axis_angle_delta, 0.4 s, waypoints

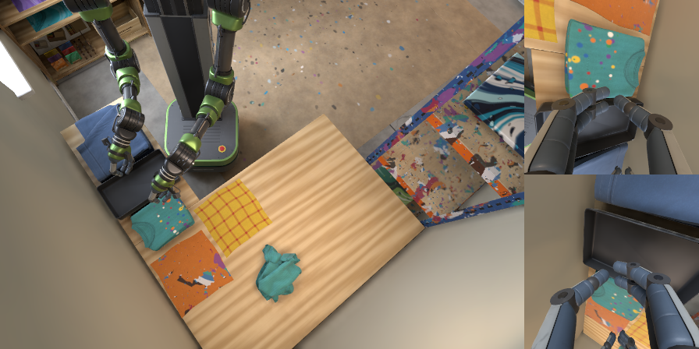R 530 -220 165, 39 -17 -91, -75 52 -41, 6, tips 0 -12 146, 12 11 147, -12 11 146. L 642 -68 161, 33 -27 -91, 58 -70 41, 6, tips 0 12 146, 12 -11 146, -12 -11 147. Base. Camera 927 233 1399, -29 8 -95, 3 100 7

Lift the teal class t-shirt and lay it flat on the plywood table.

right position: -0.2 -0.1 0.0; rotation: 0.30 -0.95 -0.04 0.1; gripper: 0.6; thumb: 0.0 0.0 0.0; index: 0.0 0.0 0.0; middle: 0.0 0.0 0.0
left position: -0.2 -0.1 0.1; rotation: 0.04 -1.00 -0.02 0.1; gripper: 0.6; thumb: 0.0 0.0 0.0; index: 0.0 0.0 0.0; middle: 0.0 -0.1 0.0
base: 9.9 5.3 9.7
